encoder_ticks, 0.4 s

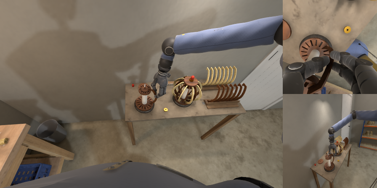R joints 95 25 -114 106 -64 7 -50, 663 -30 181, -14 10 -98, -76 -65 4, 1, tips 0 -12 175, 15 9 176, -15 12 178. Torso joints 862. Base. Head 8 53. Camera 132 5 869, 60 8 -80, 14 -99 0
3130,2336,752,3257,1325,2132,1474,1,0,-12,175,15,9,176,-15,12,178,862,0,0,2048,2137,2648

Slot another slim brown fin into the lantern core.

3137,2359,751,3276,1321,2131,1468,8,0,-15,176,15,14,178,-15,14,178,862,0,0,2048,2137,2648
